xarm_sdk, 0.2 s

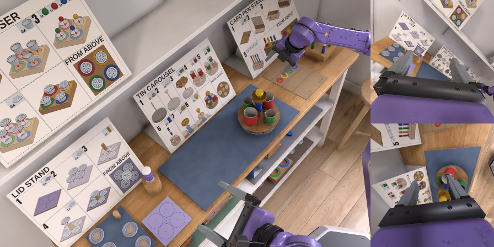R 402 -518 250, 38 -19 -90, -79 45 -43, 70. L 518 183 478, 83 -49 -26, -35 -83 44, 94. Camera 423 466 1173, 24 -57 -79, -97 -20 -15
right.set_servo_cartesian([401.9, -518.3, 249.6, -154.8, 1.4, -119.1])
right.set_gripper_position(637)
left.set_servo_cartesian([518.4, 183.0, 478.1, 120.8, -59.5, 32.4])
left.set_gripper_position(850)

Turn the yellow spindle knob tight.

right.set_servo_cartesian([385.9, -545.1, 257.2, -147.9, 0.5, -115.5])
right.set_gripper_position(650)
left.set_servo_cartesian([518.5, 183.0, 477.9, 120.8, -59.5, 32.5])
